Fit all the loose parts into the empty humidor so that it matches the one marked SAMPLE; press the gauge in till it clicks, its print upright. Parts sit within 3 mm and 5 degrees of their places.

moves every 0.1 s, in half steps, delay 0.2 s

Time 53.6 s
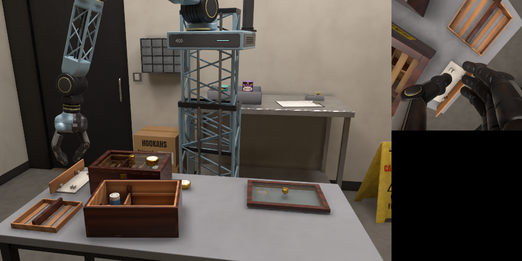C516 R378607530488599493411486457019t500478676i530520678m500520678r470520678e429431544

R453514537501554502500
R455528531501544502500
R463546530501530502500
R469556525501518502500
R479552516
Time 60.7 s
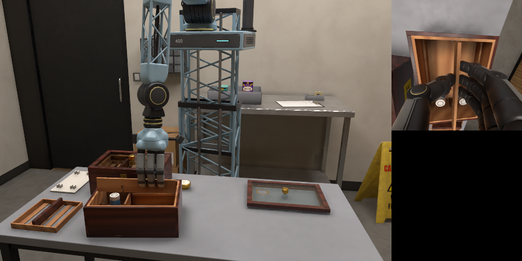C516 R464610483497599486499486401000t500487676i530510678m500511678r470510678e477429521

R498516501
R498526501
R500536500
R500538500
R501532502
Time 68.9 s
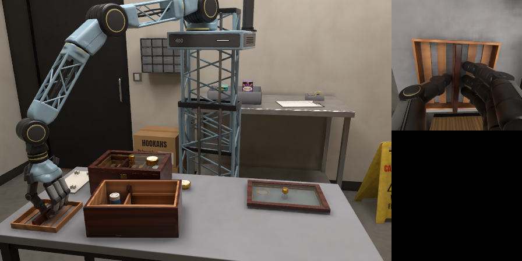C516 R371639491506600499598494483020t500477676i530520678m500520678r470521678e421483547

R500500500t500504500i500495500m500495500r500496500
Rt500504500i500495500m500495500r500496500
Rt500504500i500495500m500495500r500496500
Rt500499500i500500499m500501500r500496500
Rm500501499r500495500
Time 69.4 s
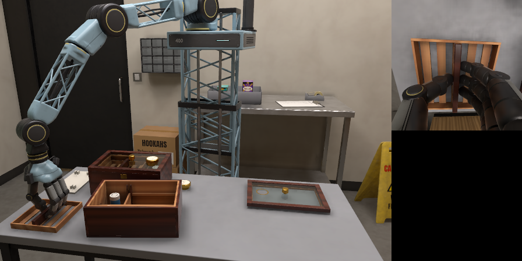C516 R371639490506600498598494483009t500481676i530513679m500514679r470515678e421483547

Rt500506498i500496498m500496498r500498499
Rt500513495i500492498m500492498r500496498
Rt500518493i500490497m500490497r500494497
Rt500516493
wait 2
Rt500515494
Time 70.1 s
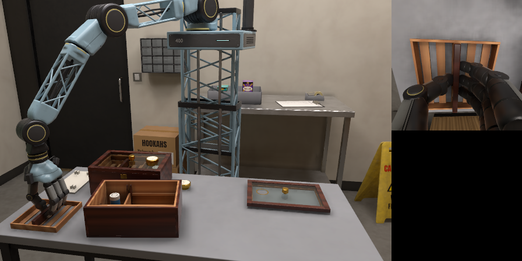C516 R371639490506600498598494483007t500482676i530512678m500512678r470513678e421483548

R500498500
R500488500
R500474500
R500452500
R501430502
R502410499
R508402499
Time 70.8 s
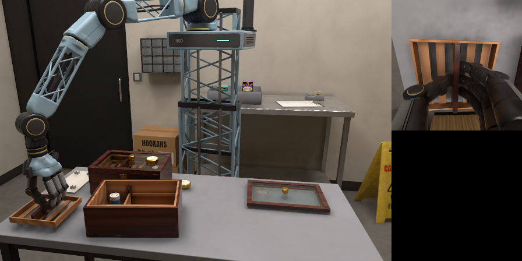C516 R371632490505600498598495483007t500482676i530512678m500512678r470513678e420477547

R525412497
R549430496501498497500
R576456494502496499500e536430477
R595476492502494499500e549444467
R608490491502494499500
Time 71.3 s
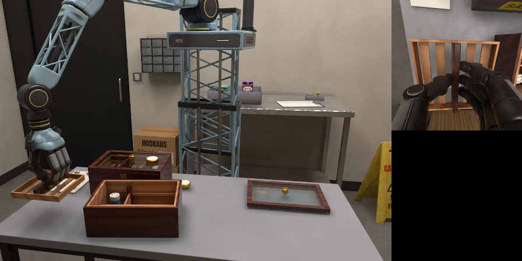C516 R377611490505600498599494484007t500482676i530512678m500512678r470513678e421452546

R610492492502494499500
R611494494502494499500
R613494493500494500500
R614494490500494500500
R612494491502494499500
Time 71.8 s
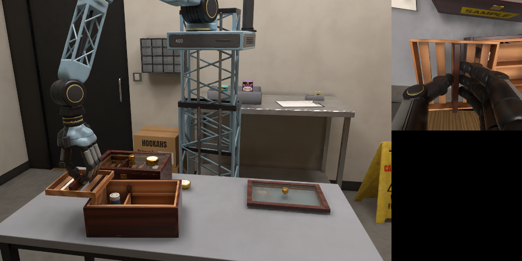C516 R408607488505600499599495490007t500482676i530512678m500512678r470513678e435439538

R610494492501494497500
R610496492499494498500e568478470
R610496492500494500500e576480468
R610498492502494499500
R600506492502496499500
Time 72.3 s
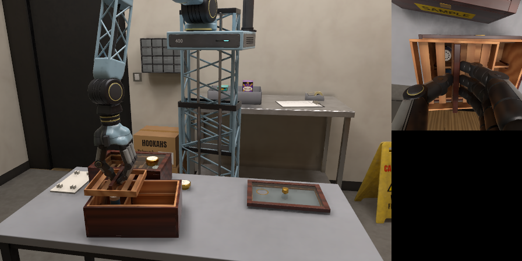C516 R438606486506600498600494495007t500482676i530512678m500512678r470513678e451431530

R583512494500496500500
R559518495
R537520499
R516514502
R503504501
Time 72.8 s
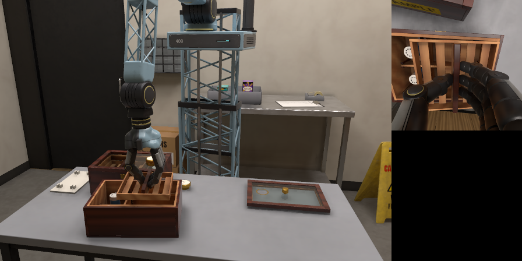C516 R459608484505600499600495499007t500482676i530512678m500512678r470513678e467431524

hold
hold
R503502501495502498500
R503504501489504496500
R501508502491502495500
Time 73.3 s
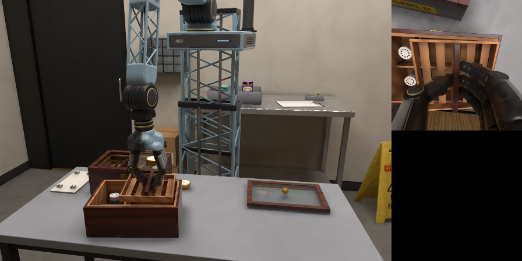C516 R462610484506600499600494499007t500482676i530512678m500512678r470513678e468432523

R501510502
R502510504
R502506505
R500504504503500501500
R500508500507500501500
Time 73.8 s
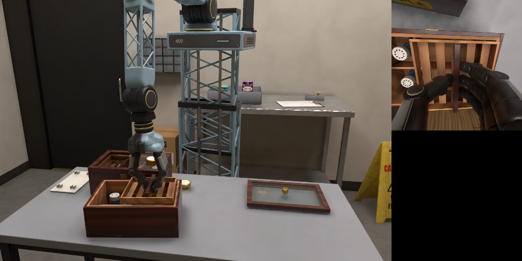C516 R462613485508599494600492498007t500482676i530512678m500512678r470513678e461434525

R502518495509500500500
R502528495506500499500
R499534498
R498536501
R500534500
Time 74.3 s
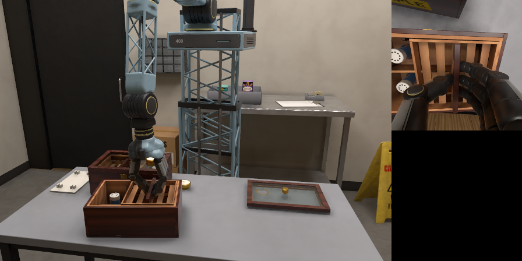C516 R463617484508600499600492497007t500482676i530512678m500512678r470513678e464438522

R499526498
R500514500
hold
hold
Rt500511496i500493497m500493497r500495498
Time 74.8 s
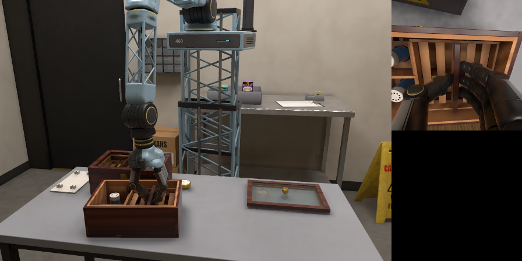C516 R462624484508600499600492497007t500482676i530512678m500512678r470513678e464446521

R500498500t500504499i500498499m500498499r500498499
Rt500499500i500501500m500501500r500501500
hold
Rt500499500i500501500m500501500r500501500
Ri500501500r500501500
Rt500497500i500503500m500503500r500503500
Rt500494500i500507500m500507500r500506500
Ri500507500r500506500
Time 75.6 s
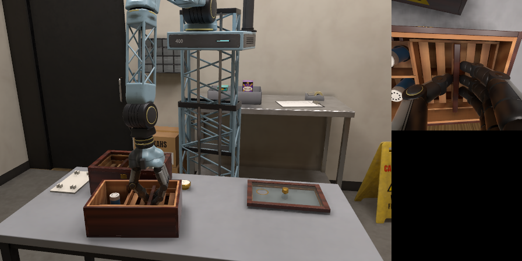C516 R462624484508600499600492497011t500480676i530514678m500514678r470515678e464445521

Rt500497500
R500496500t500500499
R500482500t500501500
R501466502
R511454506
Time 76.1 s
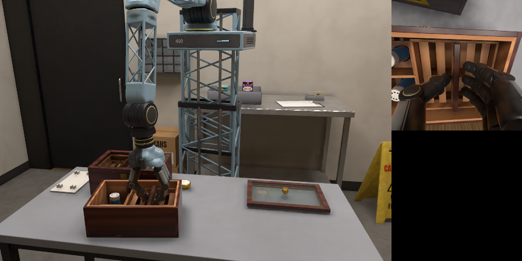C516 R462623484508600499600492497022t500476676i530521678m500521678r470521678e464445521

R526450510501498502500t500499500i500502500m500502500r500502500e531446501
R550456513501494502500t500496500i500505500m500505500r500505500e549452496
R572470518501494502500e558462492
R590488525501492502500r500503500e569478487
R600498527501490502500e579486485
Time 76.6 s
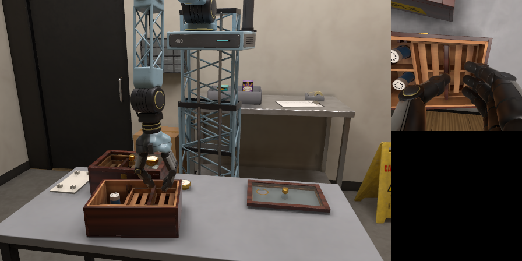C516 R470612487507600499600493500026t500474676i530524678m500524678r470524678e469434522

R605506530501490502500
R605506529501490502500
R603506530501490502500
R603504530501490502500
R605504529501492502500
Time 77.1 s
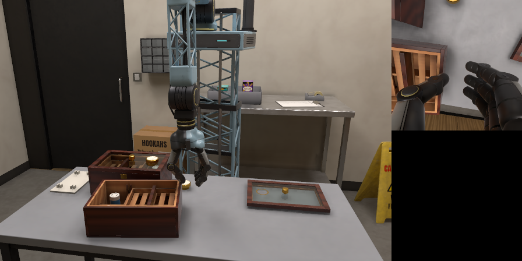C516 R494612494506600499600494507031t500472676i530526678m500526678r470526678e490430519

R606506531501490502500
R605506529499490503500
R603504530499490503500
R603504530499490503500
R605506529501490502500
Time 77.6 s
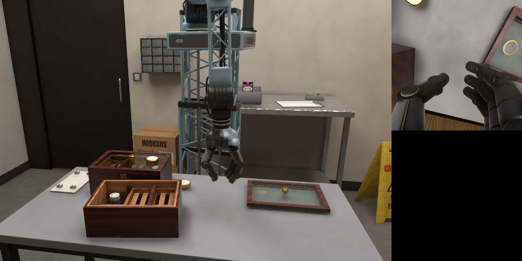C516 R526614503503600500598497517031t500472676i530526678m500526678r470526678e516430518

R605506529501490502500
R604504528499490503500
R603504530498490501500
R603506530500492500500
R603506530501492502500
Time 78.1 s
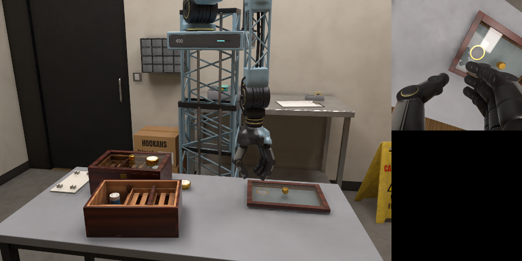C516 R554615511501600499596499526031t500472676i530526678m500526678r470526678e545431524

R601508529499490503500
R590514525499492503500
R573520522498494501500
R550524515500496500500
R530522508500498500500
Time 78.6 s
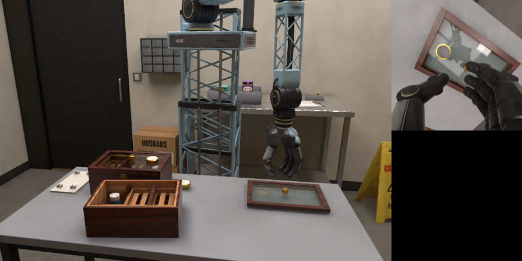C516 R580618519500600499594501533031t500472676i530526678m500526678r470526678e571434536

R514512502
hold
hold
hold
hold
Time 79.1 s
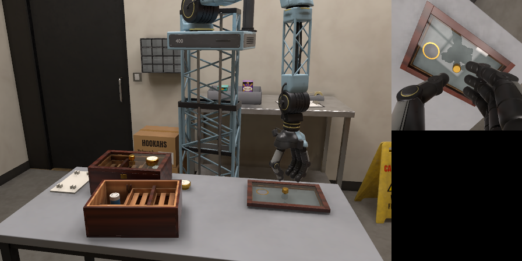C516 R586622520500600499594501535031t500472676i530526678m500526678r470526678e578439539

R500512500
R500526500
R498542501
R500550500501500497500
R499550503
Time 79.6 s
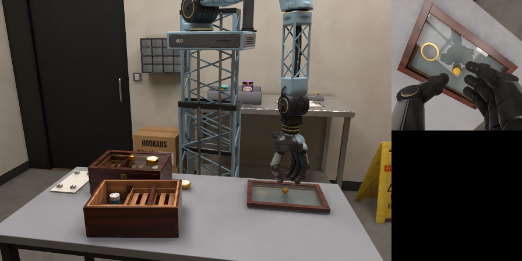C516 R586625520500600499594501535031t500472676i530526678m500526678r470526678e578441539

R499540498t500503500i500498500m500497500r500498500
R500526500t500506500i500494500m500494500r500495500
R501514502r500495500
R500506500t500506500i500494500m500494500r500495500
Rt500501500i500494500m500494500r500495500
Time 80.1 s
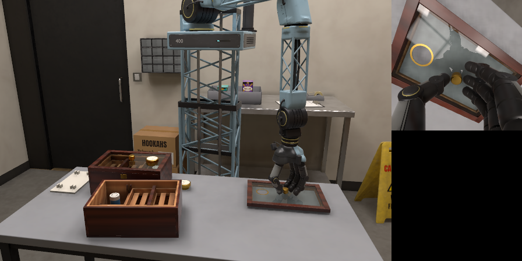C516 R586636520500600500594500535024t500475676i530523678m500523678r470523678e577452536

Ri500494500m500499500r500495500
Ri500494500m500499499r500495500
Ri500494500r500494500
R498502501i500494500r500494500
Ri500494500r500494500
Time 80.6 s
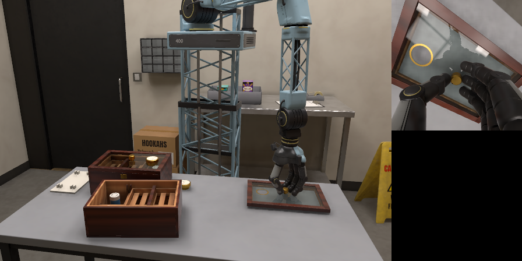C516 R586636520500600500594500535021t500476676i530514678m500521679r470516678e577453536

Ri500495500r500494500
Rt500502499i500499499r500499499
Rt500508497i500497498m500495498r500497498
Rt500515494i500494497m500491497r500495497
Rt500519492i500492496m500489496r500492496
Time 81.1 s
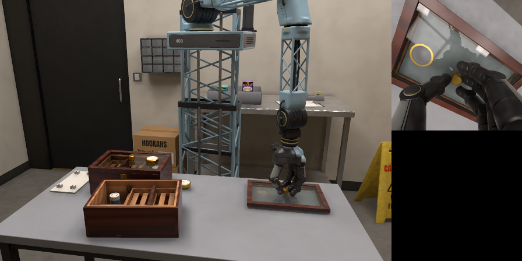C516 R586636520500600500594500535021t500477676i530508678m500521678r470509678e577453536

Rt500518493r500494497
Rm500488496
Rm500487496
Rt500515494i500499500m500486496r500499500
hold
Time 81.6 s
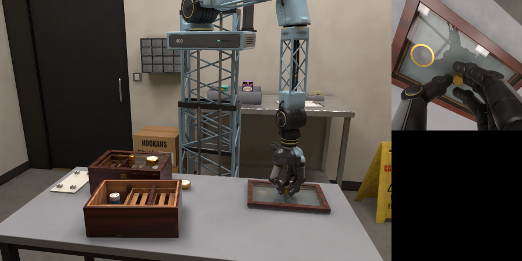C516 R586637520501600500594499535018t500481675i530500674m500522678r470502674e576453535

hold
R501488502
R501474502
R497452499i500499500m500483495r500499500
R492434497
R475424494m500480493
R455428487500498500500
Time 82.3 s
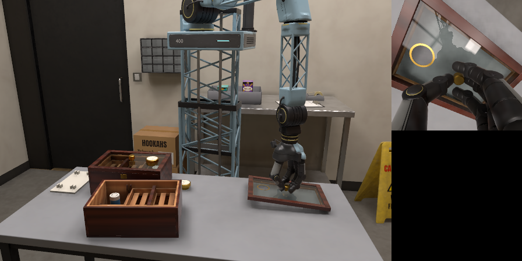C516 R586632520501600500594499535018t500483674i530499674m500524679r470501674e576448536

R430446481
R411462477502496499500
R400472473
R396476472501496497500
R396478472
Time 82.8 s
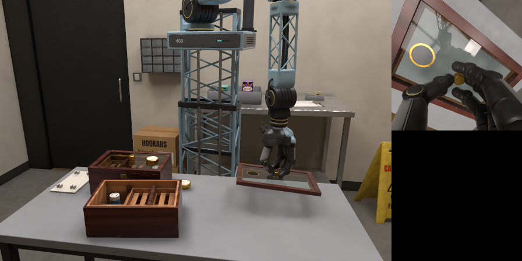C516 R572616516501600500593499537018t500483674i530499674m500524680r470501674e563433532

R394478473501498497500
R396476472502496499500
R396476472502496499500
R396478472
R396478472501498497500
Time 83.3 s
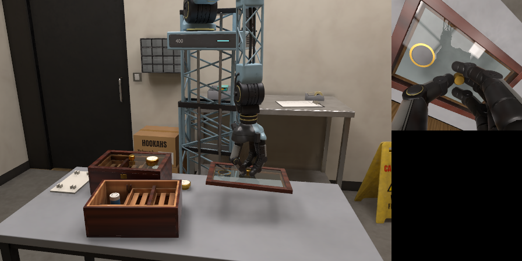C516 R544611508503600500592497540018t500483674i530499674m500524680r470500674e535427522

R396476472501496497500
R396476472499496498500t500512495i500499500m500479492r500499500
R396478472499496498500e406488505
R396478472e407490509
R396476472502498499500
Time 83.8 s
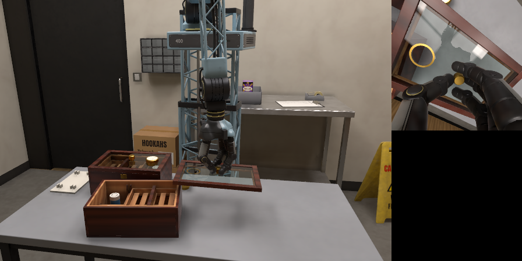C516 R515606501504600501590496542018t500483674i530499674m500524680r470500674e507423520

R396476472502496499500
R396476472501496497500
R396478472
R396478472499498498500
R397478472499496498500
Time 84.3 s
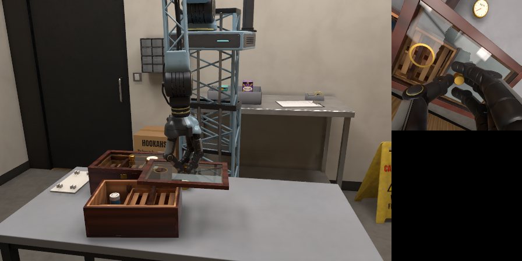C516 R487601493505600502589494545018t500483675i530498674m500524679r470500674e481420523

R400484473
R405494475502498499500e434518519
R420512479501498497500e448532510
R439524481e459538505
R461532491t500512496m500478492e471540500
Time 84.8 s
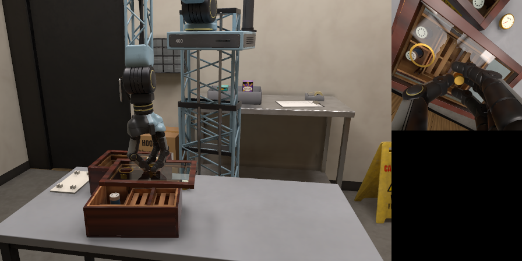C516 R460597485506600503588493548018t500483675i530498674m500524679r470500674e459422530

R478526495e485532496
R493516499e496518495
Re499504498
hold
hold
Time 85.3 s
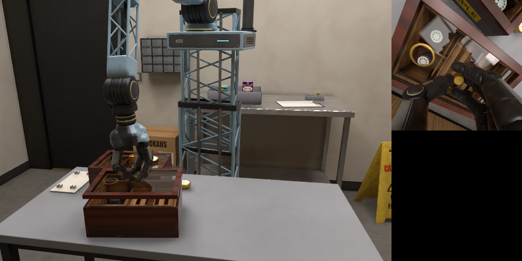C516 R450604482507600503587492548018t500482675i530498674m500523679r470500674e452431530

R498502501504498498500
R497510499507496497500
R499512498
R500510500t500513495i500499500m500478491r500499500
R501510502
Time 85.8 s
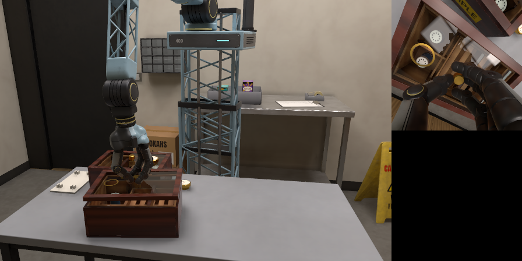C516 R450606482508600506587490549018t500482675i530498674m500523679r470500674e451433529

R498508501
R496504495
R493500494
R497502497497500503500
R501504502494500505500
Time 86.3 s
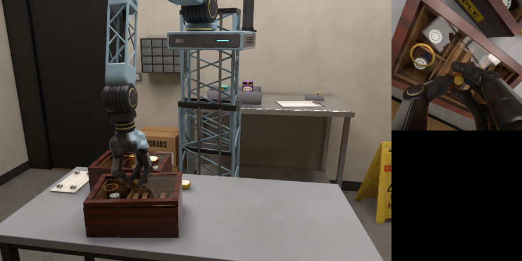C516 R449609482508599506586490549018t500482675i530497674m500523679r470499674e451437529

R504506505m500476491
R504506505496500502500
hold
hold
hold
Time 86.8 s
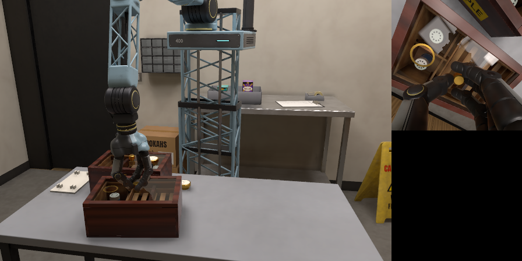C516 R449612482506600503587493550018t500483675i530497674m500523679r470499674e452437528

R501500502t500507498m500488496
Rt500500501m500499500
Rt500499500i500501500m500501500r500501500
hold
R501500502500500500500t500499499i500502500m500501499r500502500
Ri500502500r500502500
Rt500495500i500506501m500505500r500506501
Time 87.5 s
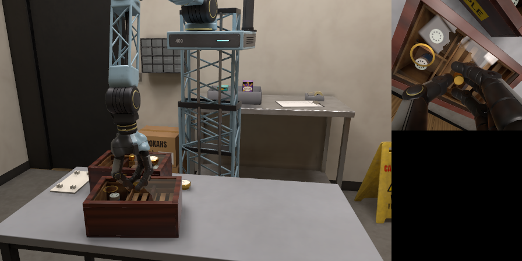C516 R449611482506600502587494550021t500481676i530497674m500525680r470499674e452437528

R500500500t500491500i500516503m500506500r500516503
Rt500487500i500519503m500506499r500520503
Rt500487500i500520503m500502499r500519503
Rt500489500i500514502m500500499r500512502
R500498500i500509501m500498500r500507501
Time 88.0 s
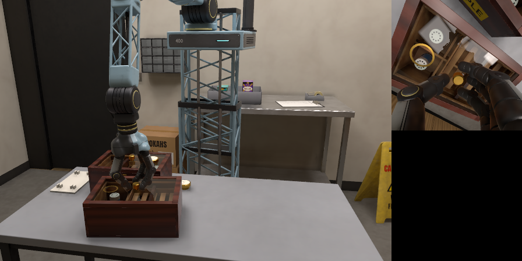C516 R449611482506600502587494550036t500472676i530514676m500531679r470516677e452437528

R501486502m500497500
R503474503t500502500m500497500
R509466516500498500500t500506500m500497499
R519466529501496502500t500501500i500507500m500504500r500507500
R532476547499494503500t500495500i500511500m500508500r500511500
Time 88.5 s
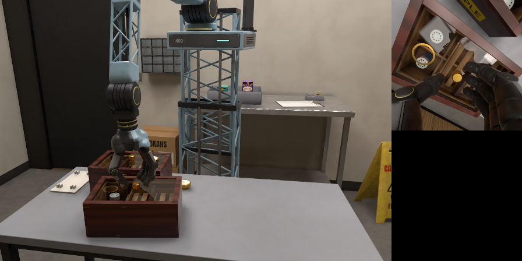C516 R450608483505600502587494550041t500464676i530525678m500528678r470525678e453434528

R542488564499492503500t500490500i500513500m500512500r500513500
R548500577499492503500t500488500i500513500m500512500r500513500
R554508581498492501500t500490500i500510500m500510500r500510500
R556514585499490503500t500494500
R556514587499490503500
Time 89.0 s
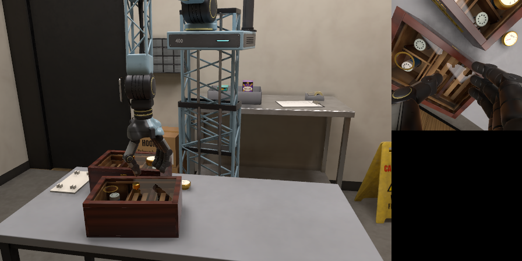C516 R459604497503600501584496555056t500459676i530538678m500538678r470538678e459424529

R556512587499492503500
R556512586499492503500
R554514586499490503500
R552520582501490502500e562522477
R549532575501492502500e553538476
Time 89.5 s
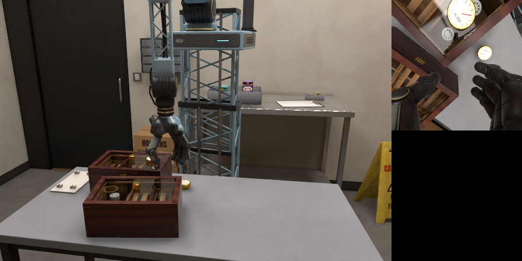C516 R475608522501600499578500562068t500454676i530544678m500544678r470544678e475423524

R540542565499494503500e552554474
R532552551e541564475
R525556537500498500500e530566478
R515550524e521558484
R508536514
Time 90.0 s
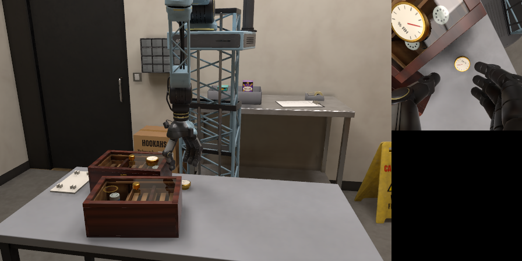C516 R486618540500600499575501567068t500454676i530544678m500544678r470544678e489434518

R505518506
hold
hold
hold
R498500501
hold
